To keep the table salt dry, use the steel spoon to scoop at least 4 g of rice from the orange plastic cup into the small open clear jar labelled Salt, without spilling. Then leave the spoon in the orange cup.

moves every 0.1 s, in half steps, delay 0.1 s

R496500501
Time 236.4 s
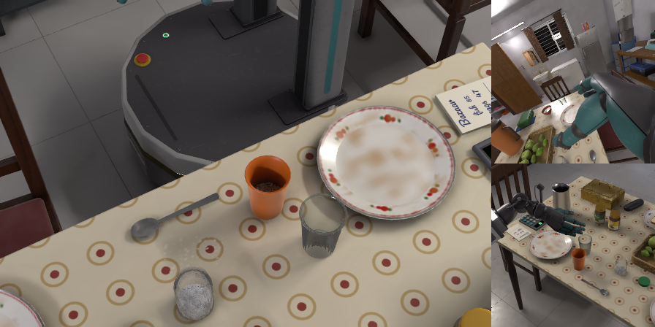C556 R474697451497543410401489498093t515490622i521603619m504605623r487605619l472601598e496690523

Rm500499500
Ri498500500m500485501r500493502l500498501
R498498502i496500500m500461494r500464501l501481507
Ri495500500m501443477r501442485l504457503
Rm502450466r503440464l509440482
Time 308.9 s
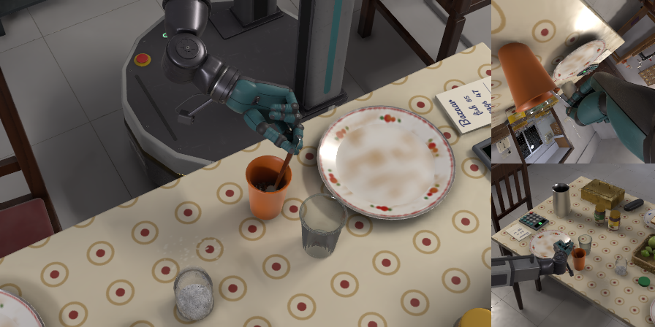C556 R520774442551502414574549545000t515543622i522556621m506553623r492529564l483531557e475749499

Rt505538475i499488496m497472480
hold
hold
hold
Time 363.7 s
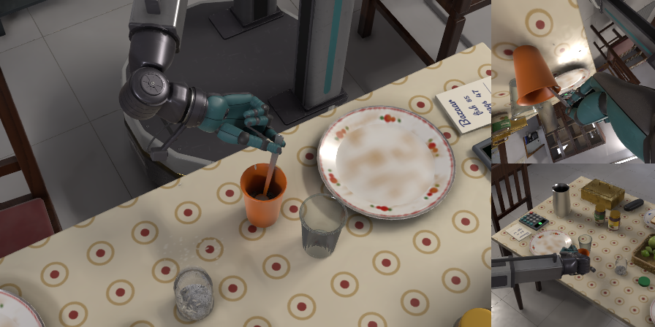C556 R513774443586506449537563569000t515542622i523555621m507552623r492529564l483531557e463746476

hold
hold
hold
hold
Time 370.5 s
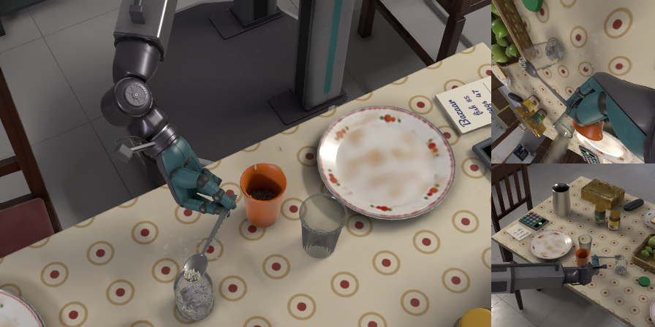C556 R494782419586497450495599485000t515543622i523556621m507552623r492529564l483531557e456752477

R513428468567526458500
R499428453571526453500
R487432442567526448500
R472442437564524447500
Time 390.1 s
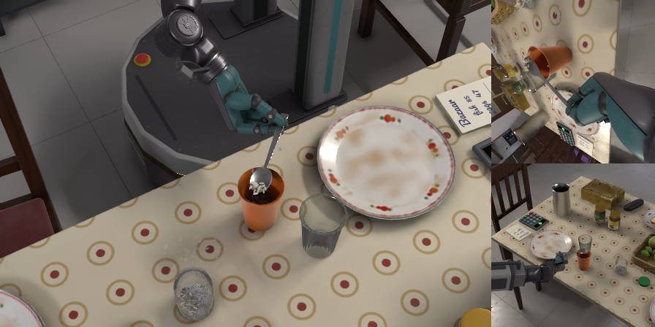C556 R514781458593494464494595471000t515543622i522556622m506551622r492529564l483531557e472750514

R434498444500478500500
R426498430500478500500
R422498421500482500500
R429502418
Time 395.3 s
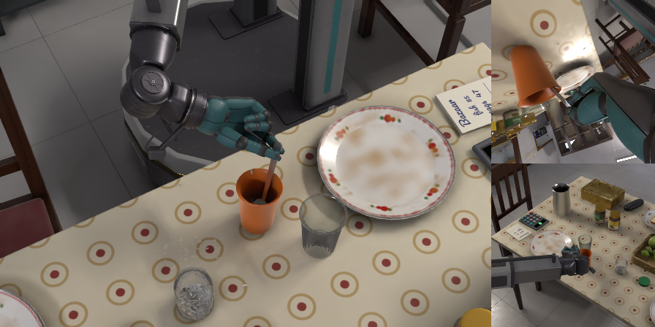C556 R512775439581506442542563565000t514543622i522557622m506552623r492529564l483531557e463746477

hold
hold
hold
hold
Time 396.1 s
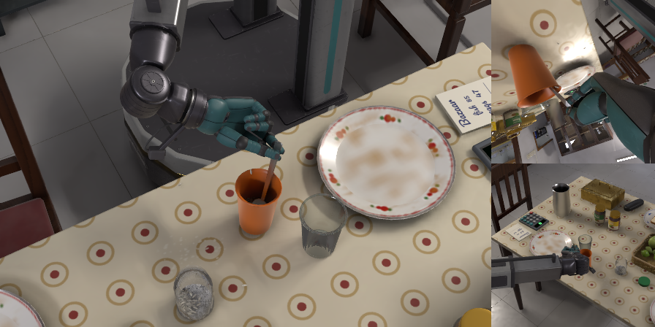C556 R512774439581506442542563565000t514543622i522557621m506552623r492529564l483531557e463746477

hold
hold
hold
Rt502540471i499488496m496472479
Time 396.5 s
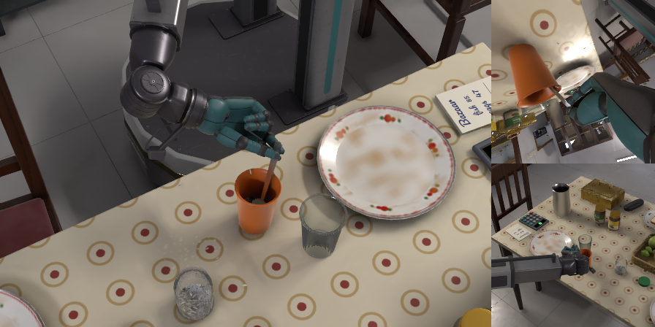C556 R512774439581506442542563565000t514543622i522557621m506552623r492529564l483531557e463746477

hold
hold
hold
hold
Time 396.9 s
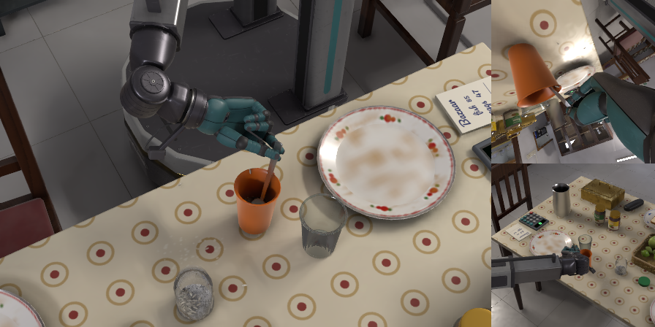C556 R512774439581506442542563565000t515543622i523557622m506552623r492529564l483531557e463746477

hold
hold
hold
hold
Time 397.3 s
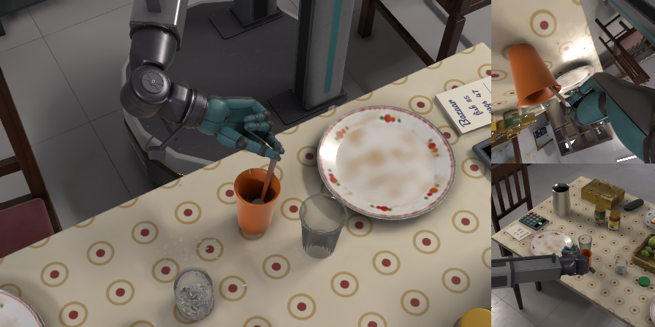C556 R512774439581506442542563565000t515543622i523557622m506552623r492529564l483531557e463746477

hold
hold
hold
hold
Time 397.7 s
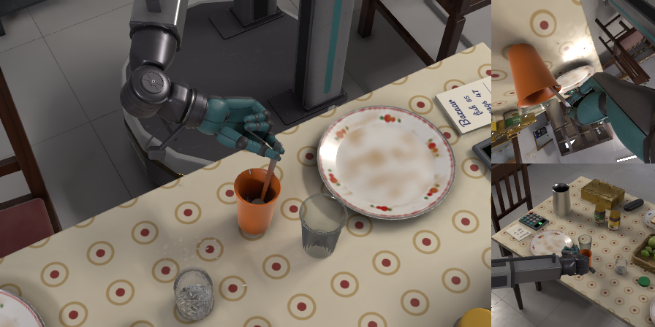C556 R512774439581506442542563565000t515543622i523557622m506552623r492529564l483531557e463746477

hold
hold
hold
hold
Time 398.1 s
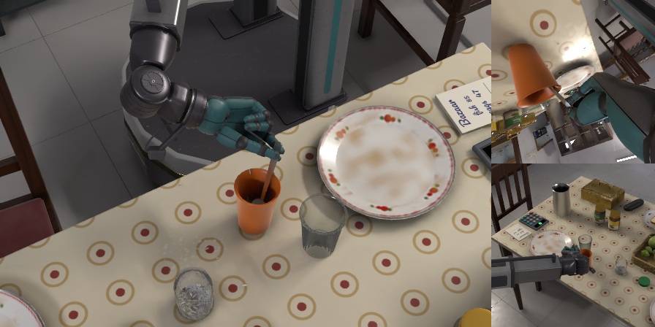C556 R512774439581506442542563565000t515543622i523557622m506552623r492529564l483531557e463746477

hold
hold
hold
hold
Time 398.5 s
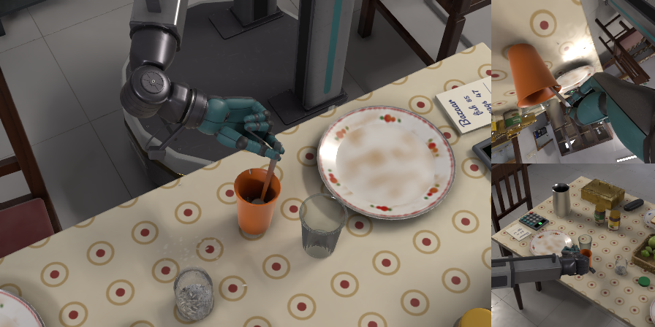C556 R512774439581506442542563565000t515543622i523557622m506552623r492529564l483531557e463746477

R504484519479502512500
R513472539456502526500
R525486560431498541500
R529514567412494552500
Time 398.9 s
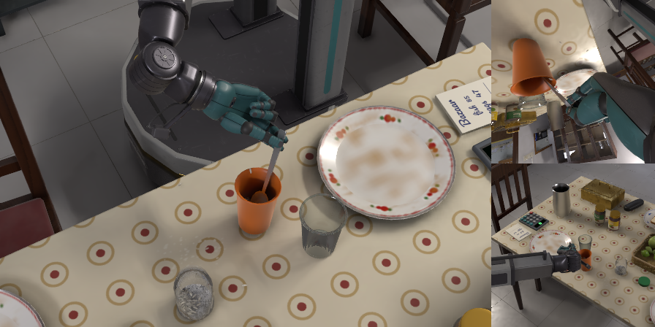C556 R514771444580503440534580549000t515543622i523557622m506552623r492529564l483531557e466742485

R524538566403490556500
R511548555406488553500
R499538536429488539500
R490522520457488522500
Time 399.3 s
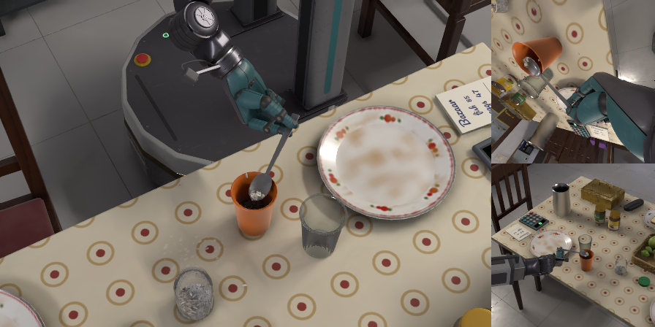C556 R519779458586495449495598481000t515543622i523558622m506552623r492529564l483531557e478748517

R490508508482492509500
R495502503495498503500
hold
hold
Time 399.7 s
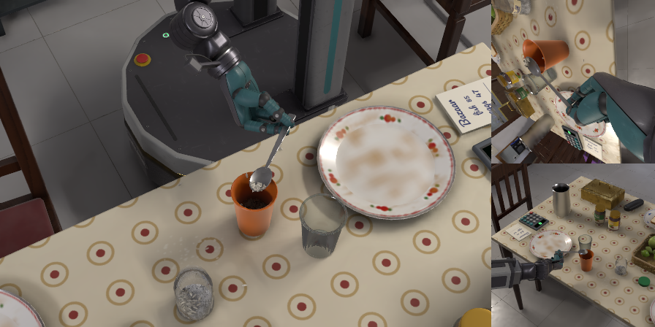C556 R518781459588494452491596473000t515543622i523558622m506552623r492529564l483531557e477750518

hold
hold
hold
R483496495498494510500
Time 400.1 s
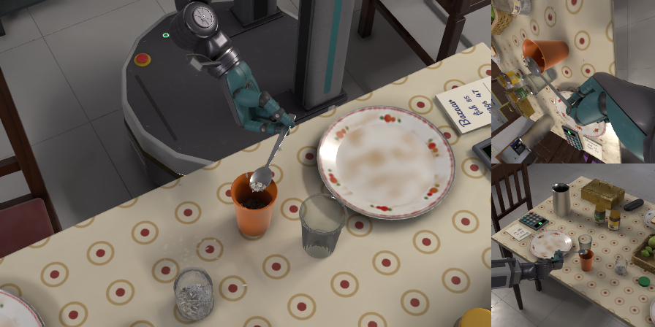C556 R518781459588494452491596473000t515543622i523558622m506552623r492529564l483531557e477750518

R468496487496488520500
R457496479497484516500
R454498473499482506500
R447498461500480502500
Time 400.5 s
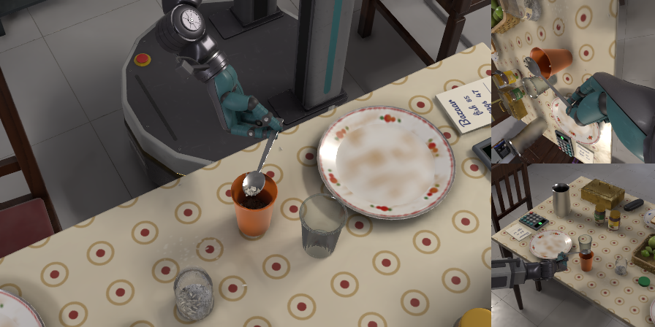C556 R512780456592502460485594470000t515543622i523558622m506552623r492529564l483531557e473747514

R439498449500478500500t502540472i498486495m496472478
R429498435498478500500
R427500426498482500500
R434502424500490500500
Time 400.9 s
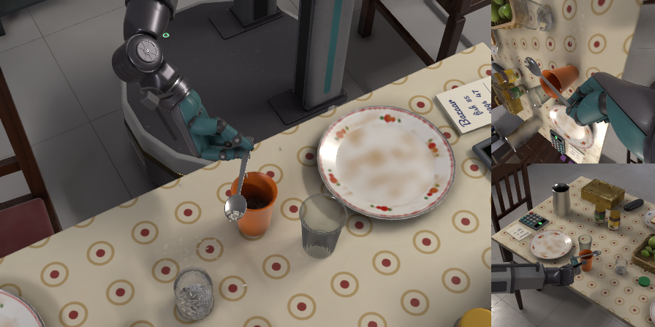C556 R499780444597502475490594468000t515543622i523557622m506552622r492529564l483531557e459748497

R443506426
R459510431500506500500
R471512439500512500500
R483512454498514500500
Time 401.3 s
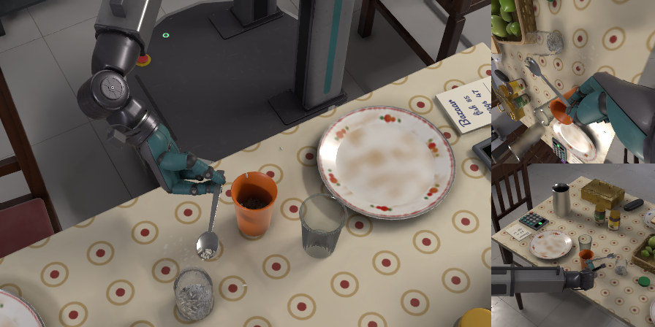C556 R488782429597503476490594468000t515543622i523557622m506552622r492529564l483531557e448750479

R492510468498516500500
R502506480500516500500
R508500489504514499500
R511478494524514493500
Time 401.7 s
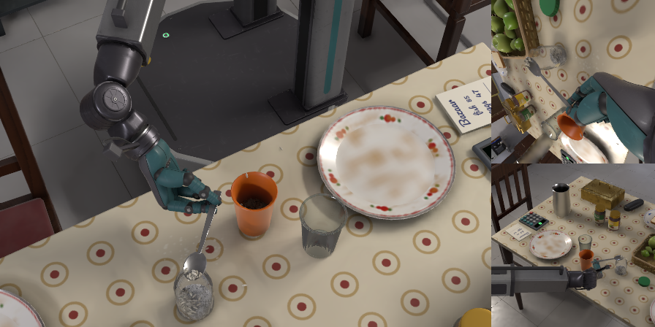C556 R488784422594502466487594469000t515543622i523557622m506552622r492529564l483531557e449752475

R516452491546518485500
R521434478564526476500
R525428464572534467500
R516430448573540460500
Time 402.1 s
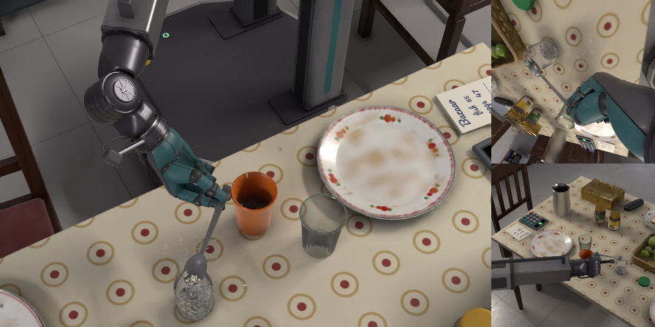C556 R492774418588506452497600507000t515543622i523557622m506552622r492529564l483531557e453742470

R504434438572542455500
R489442431567540450500
R475452430559540449500
R467466438549538451500
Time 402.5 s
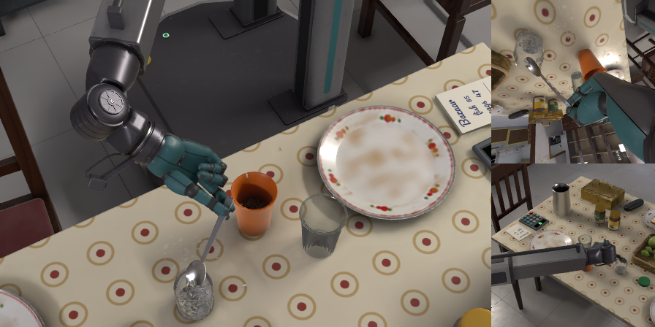C556 R492761403572510432537578550000t515543622i523557622m506552622r492529564l483531557e452730453

R465474452538534454500
R473484472522524470500
R486488489509512485500
R507476505495506505500
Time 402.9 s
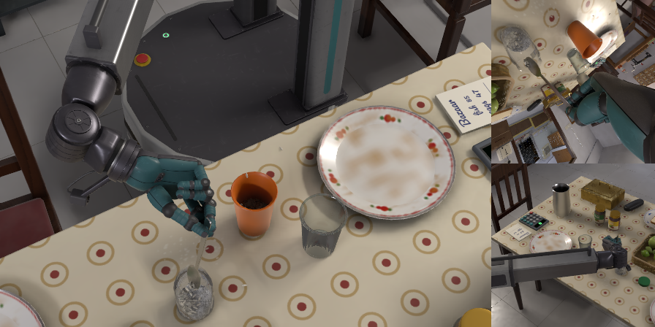C556 R486756394559511420566551556000t515543622i523557622m506552622r492529564l483531557e444731444

R523462519486502520500
R536452536483500523500
R543452549486500520500
R553460572489500512500
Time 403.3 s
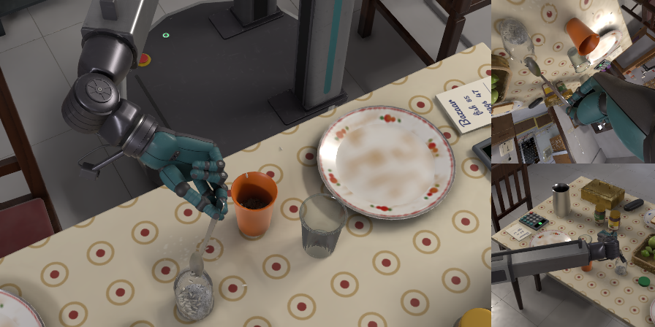C556 R491748399557511418560563550000t515543622i523557622m506552622r492529564l483531557e450723451

R561472592495500505500
R565484605t501540472
R566496607503498496500
R561508602505498495500
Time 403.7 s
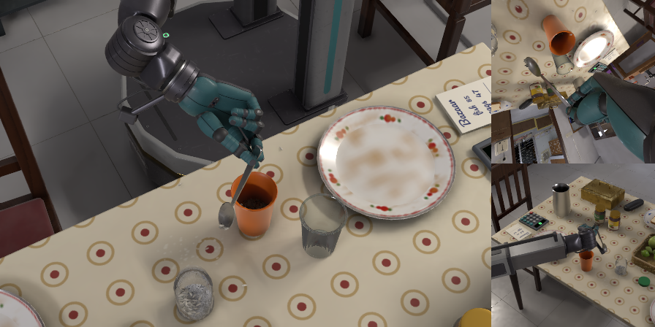C556 R505743419556510418557567547000t515543622i523557622m506552622r492529564l483531557e463717471

R552522588505498493500
R535540562506500491500
R515554536506500491500
R498562510505498493500
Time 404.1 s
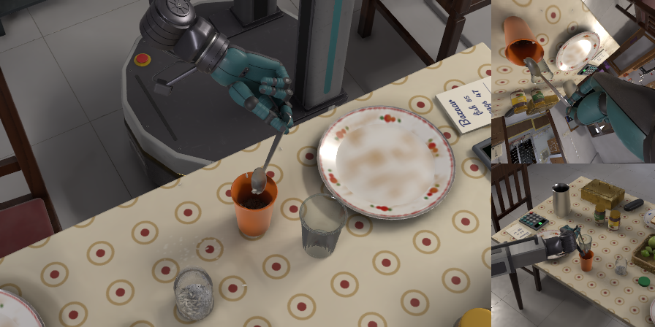C556 R515750435556511418561562550000t515543622i523557622m506552622r492529564l483531557e472722488

R487562495505498493500
R489558494503500496500
R496552501500500502500
R501544504497500504500
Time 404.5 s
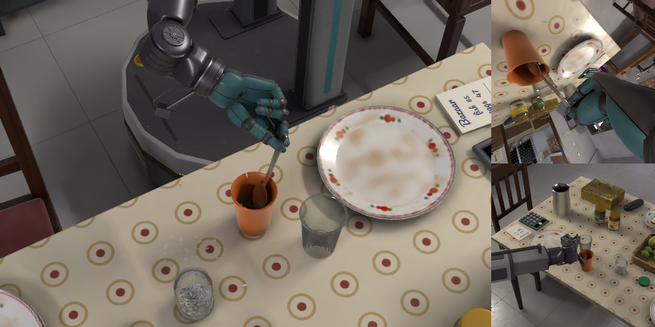C556 R514763435557510419563559551000t515543622i523557622m506552622r492529564l483531557e470734488

R503534505497500504500
R501518504
hold
hold
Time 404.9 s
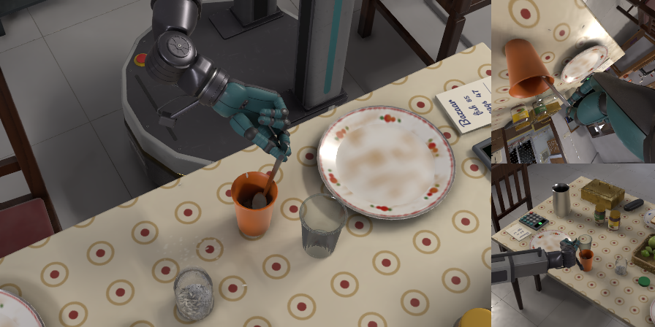C556 R515769436557510418561561550000t515543622i523557622m506552622r492529564l483531557e471740489

R498498500
hold
hold
hold
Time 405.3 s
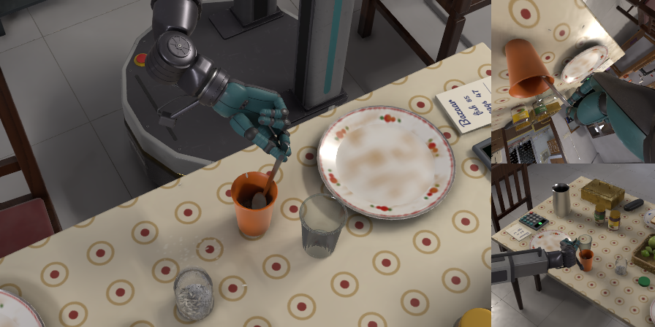C556 R515769436557510418561561551000t515543622i523557622m506552622r492529564l483531557e471740489

hold
hold
Rt501535477i499489496m497477483
Rt498516493i500495499m499489494l501500500
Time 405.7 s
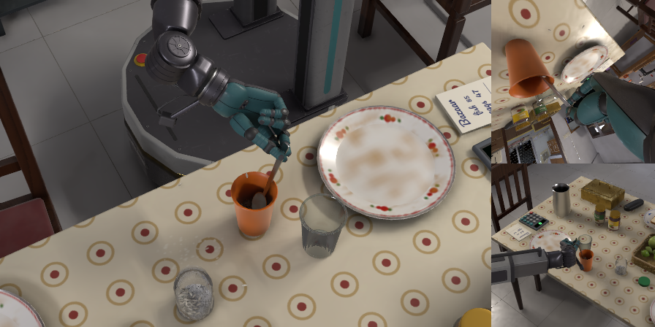C556 R515769436557510418561561551000t515543622i523557622m506552622r492529564l483531557e471740489

Rt500499500i499500500m500501500r500500501l499500500
Ri499500500r500500501l500500501
Rt499500499i499501500r500500499l501500500
Rt499500499i500501500m499500499r500500499l501500500
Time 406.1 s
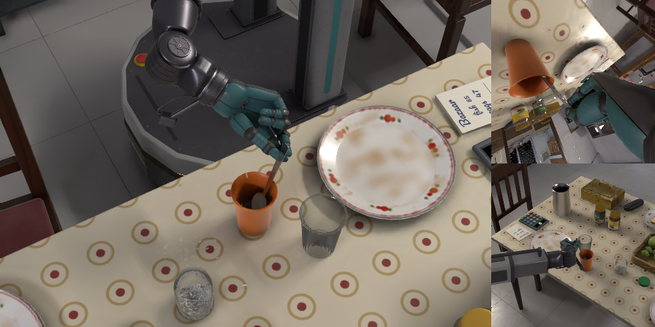C556 R515769436557510418561561551000t516541622i522558622m507554623r492529565l482531557e471740489

Rt499499499i500503500m500502499
Rt499494499i501508500m500508499r500500503l500500502
Rt499488500i501511501m500512500l500500505
Rt500487500i501513500m500512500r499501509l500501510
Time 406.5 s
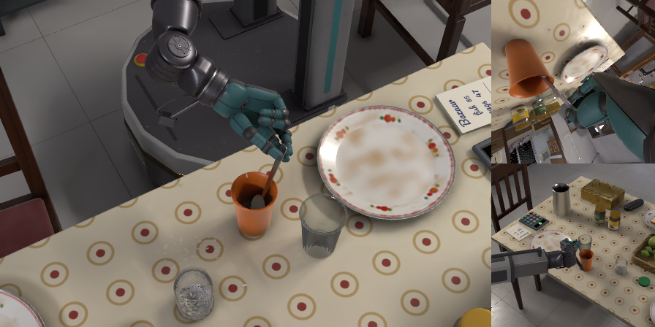C556 R515769436557510418561561551009t515537621i523564623m506559622r492529566l483531558e471740489

Rt500488501i501514500m500511501l500500506
hold
Ri500503499r500501503l500500505
Ri500499499r500501503
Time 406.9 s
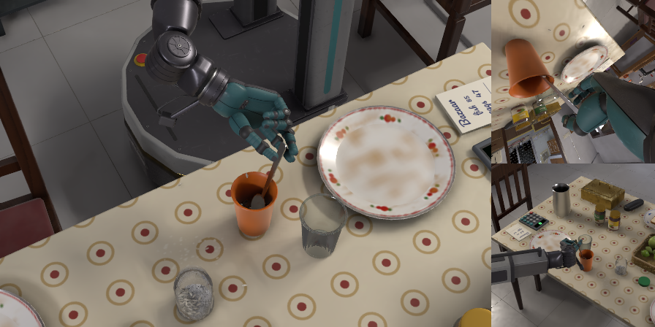C556 R515769436557510418561561551037t515524622i524579623m506571623r491530574l482531565e471740489

Ri500497500r500501503
R490498510i500497500l500501502
R481496523i500497500
R475484536i500497500l500501501
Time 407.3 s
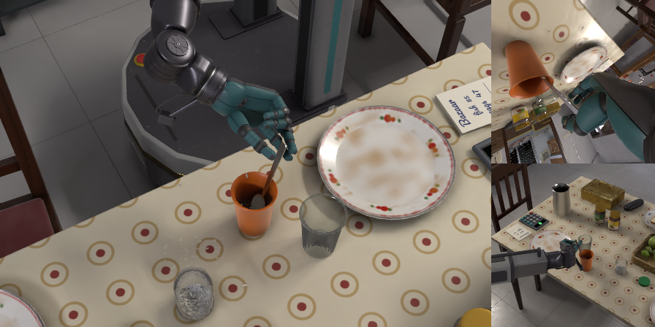C556 R514769437557510418561561551036t515523622i524576623m506572623r491531578l482531569e471740490

R471472545l500501501
R469454555i500498500
R469440561
R476432560i500499500
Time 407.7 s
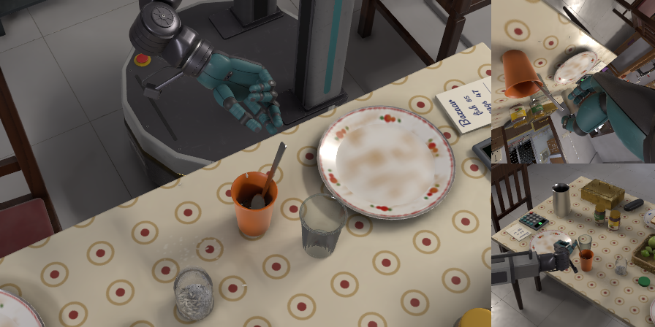C556 R508761447557510418561561551035t515523622i524573623m506572623r491531578l482532570e466735499

R479432553
R487452532
R496480511
hold
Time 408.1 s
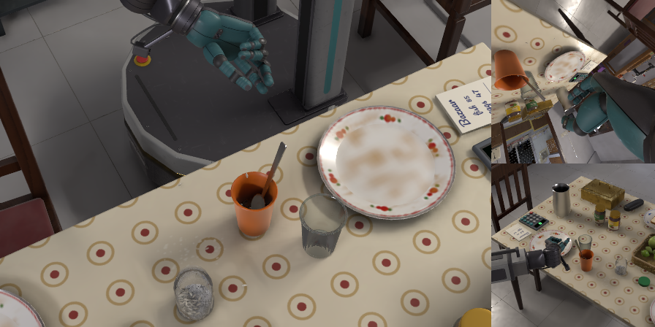C556 R504750456557511418561561551035t515523622i524572623m506572623r491531578l482532570e464724510

hold
hold
hold
hold
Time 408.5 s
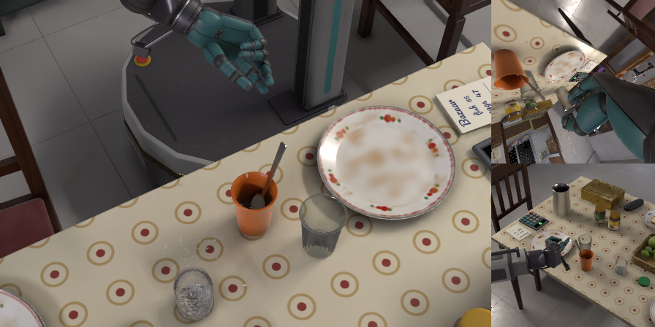C556 R505750456557510418561561551035t515523622i524572623m506572623r491531578l482532570e464724509

hold
hold
hold
hold
